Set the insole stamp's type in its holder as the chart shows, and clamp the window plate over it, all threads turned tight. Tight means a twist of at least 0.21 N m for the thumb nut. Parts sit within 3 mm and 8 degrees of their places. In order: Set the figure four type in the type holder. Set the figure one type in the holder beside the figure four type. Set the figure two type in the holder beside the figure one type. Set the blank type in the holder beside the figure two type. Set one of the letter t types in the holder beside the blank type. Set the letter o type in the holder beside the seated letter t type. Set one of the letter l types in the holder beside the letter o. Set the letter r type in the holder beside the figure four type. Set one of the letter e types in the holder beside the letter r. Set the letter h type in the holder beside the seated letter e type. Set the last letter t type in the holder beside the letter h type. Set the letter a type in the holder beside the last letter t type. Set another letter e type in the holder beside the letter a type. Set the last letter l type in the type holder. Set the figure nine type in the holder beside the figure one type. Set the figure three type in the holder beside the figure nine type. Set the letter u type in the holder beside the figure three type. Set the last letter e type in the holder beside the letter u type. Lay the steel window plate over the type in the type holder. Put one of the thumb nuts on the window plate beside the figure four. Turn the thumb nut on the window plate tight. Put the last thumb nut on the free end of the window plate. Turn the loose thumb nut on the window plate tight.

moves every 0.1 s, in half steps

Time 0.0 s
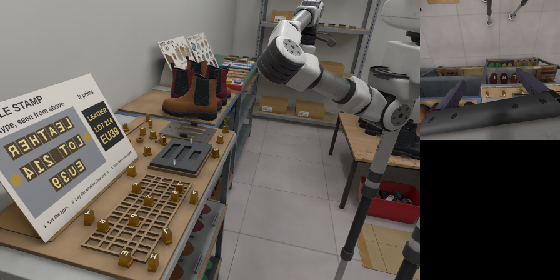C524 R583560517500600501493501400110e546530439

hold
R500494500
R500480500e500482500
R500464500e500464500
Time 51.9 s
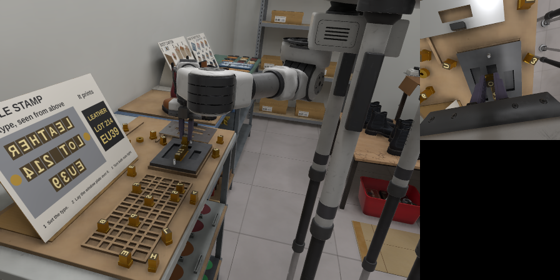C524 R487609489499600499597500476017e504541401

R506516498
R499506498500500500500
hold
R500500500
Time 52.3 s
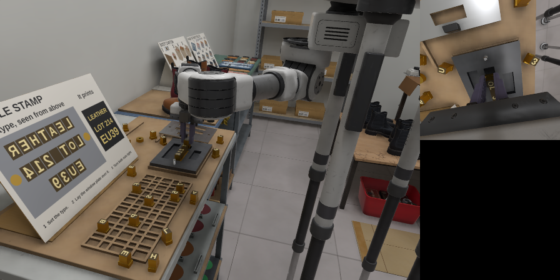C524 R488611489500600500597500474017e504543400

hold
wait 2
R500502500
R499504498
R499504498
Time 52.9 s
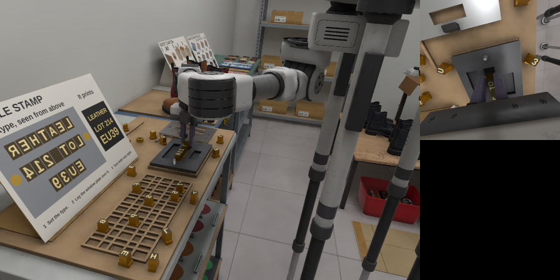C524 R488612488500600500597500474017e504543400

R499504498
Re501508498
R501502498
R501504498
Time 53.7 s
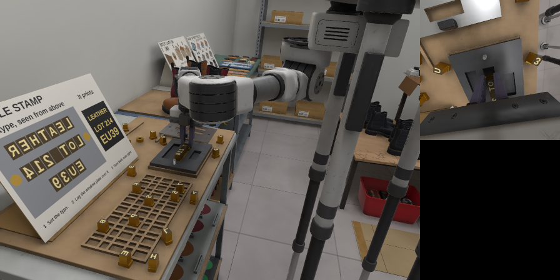C524 R487614488499600500597500474017e505545399

R499510496
R499508496
hold
hold
R500500500
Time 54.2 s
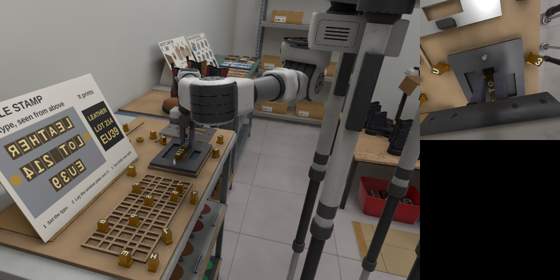C524 R487615487500600500597500474017e505545399

hold
hold
hold
R500500500
hold
hold
hold
R500500500500500500510
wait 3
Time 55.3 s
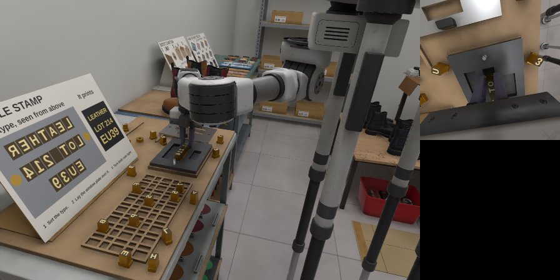C524 R487615487500600500597500474022e505545399

hold
hold
R500498500
R499488498
R500474494500498500500
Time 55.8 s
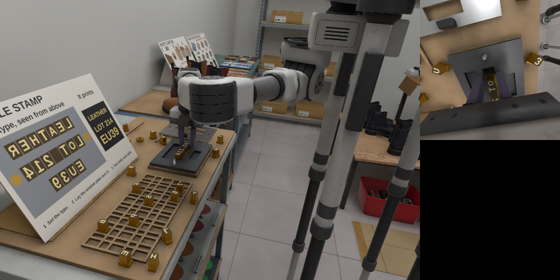C524 R487614487500600500597500474027e505544399

R500462485500492500500
R499458471500482500503
R497468449500466500500
R497484426500452500500
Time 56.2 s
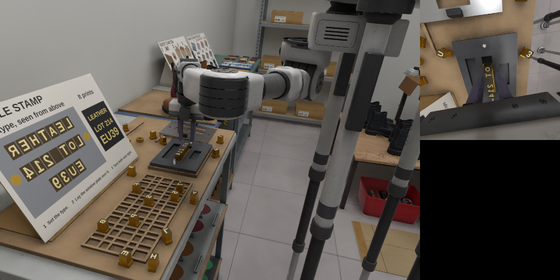C524 R487606483499600500599501484027e511540394

R496494406500438500500
R495498394500430500500
R496500387500426500500e608500447
R495500386499426498500e603504459
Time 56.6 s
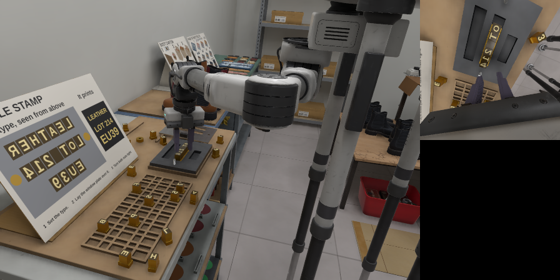C524 R486605458499600500592500539030e533539381

R496500387499426498500
R496500387498426501500
R496500387498426501500
R496500387500426500500
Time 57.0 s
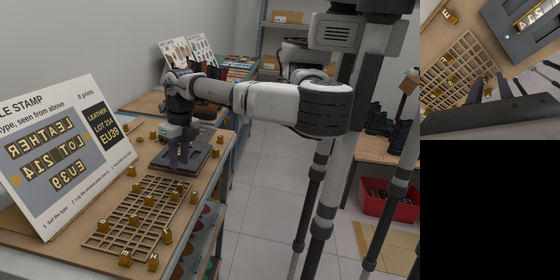C524 R485605433500600500557500582030e554539375

R496502387500426500500
R496502387498426499500
R496500387498426499500e547502498
R496502387500426500500
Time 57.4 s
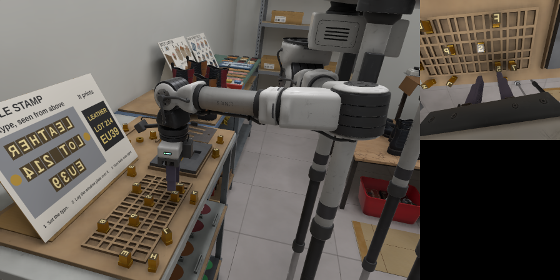C524 R484605409500600500504500600030e567538374

R494508390500428500500
R496516396498432501500
R496520414498444501500
R498522435498456501500
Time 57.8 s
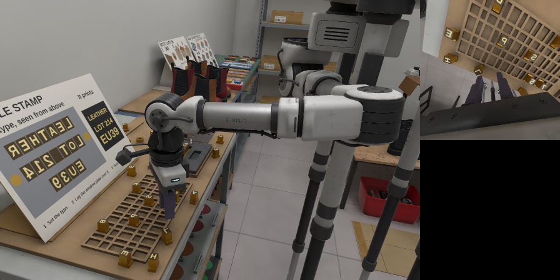C524 R483608386500600501455499589030e572540374

R498516459498472501500
R499510480500488500500
R498504492500496500500
hold
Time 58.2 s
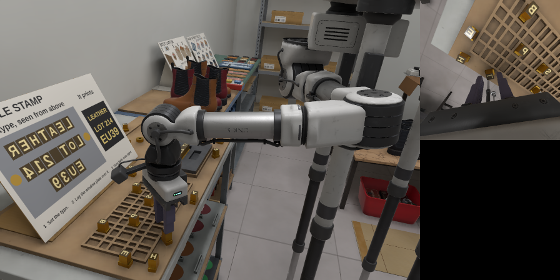C524 R482610380500600501443500582030e572541374

R501500502
hold
hold
R500502500
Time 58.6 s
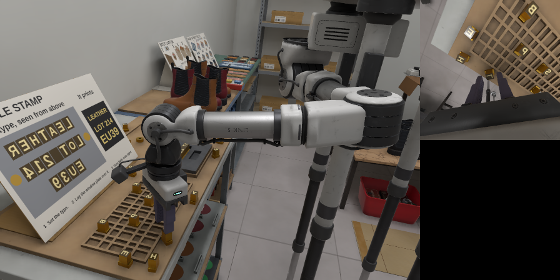C524 R482610381500600500443500582030e572541374

R500510500
R500518500500498500500
R502526499500496500500
R502530499500496500500
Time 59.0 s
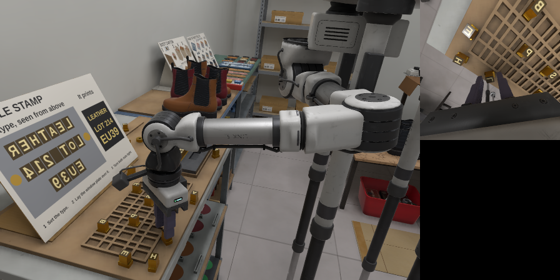C524 R483614380500600500442500582030e572543374

R502526499
R500516500500498500470
hold
R500502500
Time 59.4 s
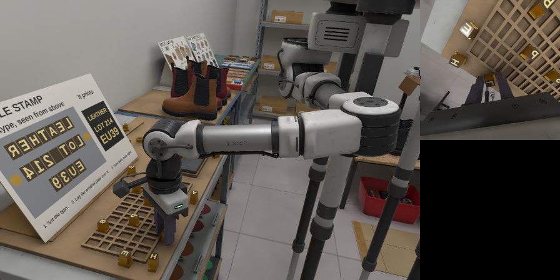C524 R483618380500600500441500581030e572545374

hold
hold
hold
R500496500
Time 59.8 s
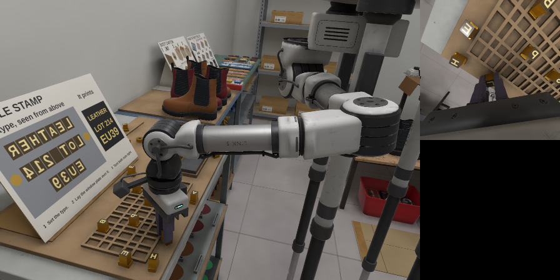C524 R483618380500600500441500581017e572545374

R500482500
R501462504500502500500
R502444516500512500500
R501438537500524500500e502472501
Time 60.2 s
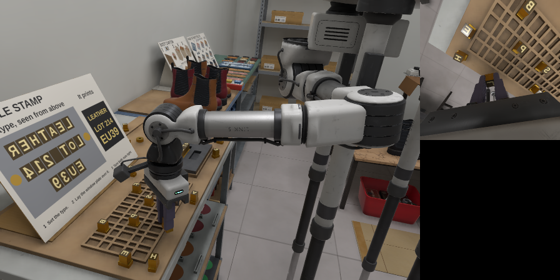C524 R483609383500600500446500584017e573541374

R502452564500540500500e496482501
R504474588500554500500e490488501
R505490606500566500500e477498500
R505496616500574500500
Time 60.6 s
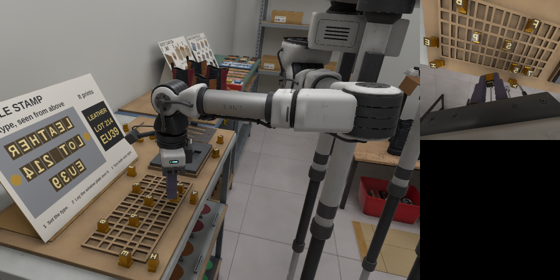C524 R484604403500600499486501599017e570538374

R506498620500576500500
R506500620502574499500
R504500621502574499500
R504500621502574499500
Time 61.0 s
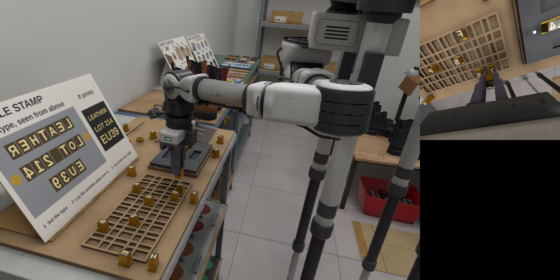C524 R485604430500600499542501591017e559538374

R506498620502574499500
R506498620500574500500
R506498618500576500500e396508529
R504498619502576499500
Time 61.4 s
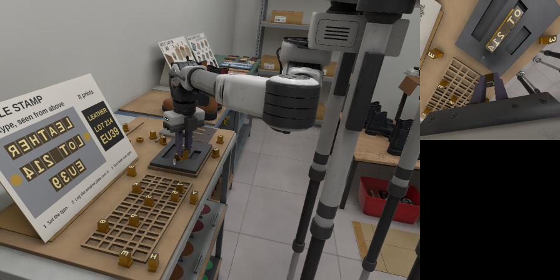C524 R487603456500600499585501553017e538538379

R504498621502574499500
R506498618500574500500
R507500614500572500500
R505502608502566499500
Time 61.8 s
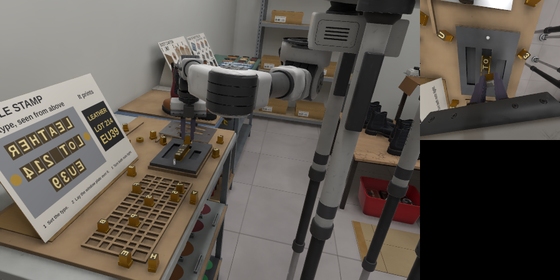C524 R488603482500600499600500500017e513538392

R504508586502554499500
R501518560500540500500
R500528531500522500500
R498532509502508499500
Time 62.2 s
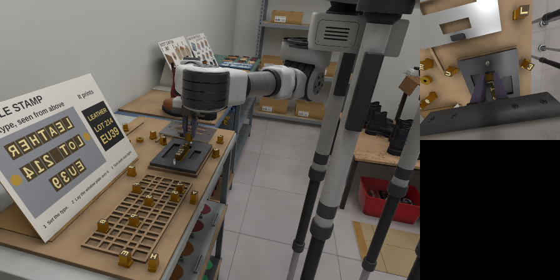C524 R489608493500600499597500475017e501540404

R499526498
R499516496501500502500
R499506498
R500502500
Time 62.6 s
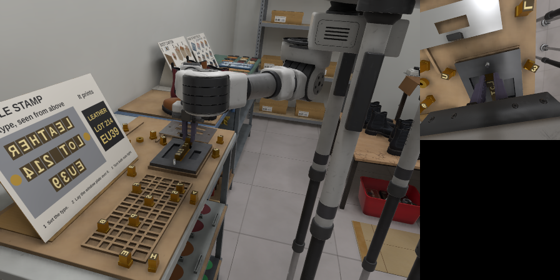C524 R489611492499600500597501474017e501542403

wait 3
R499500498
R499502496
R498504494
R499504496
